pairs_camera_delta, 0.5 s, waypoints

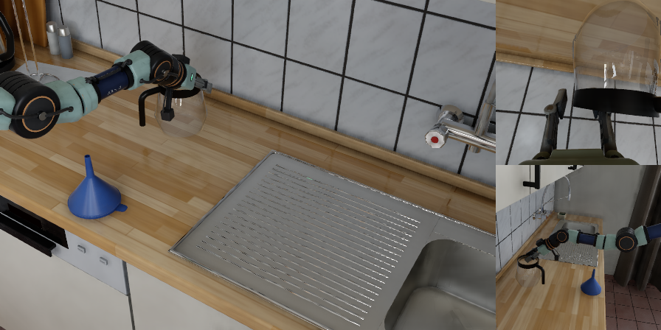R -122 -193 1483, 35 10 93, -92 -13 36, 40. Base. Camera 886, 3 -79 -61

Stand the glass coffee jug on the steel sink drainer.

position x=+0 y=+0 z=+0 rotation rx=+0.0 ry=-0.1 rz=+0.0 grip=-40
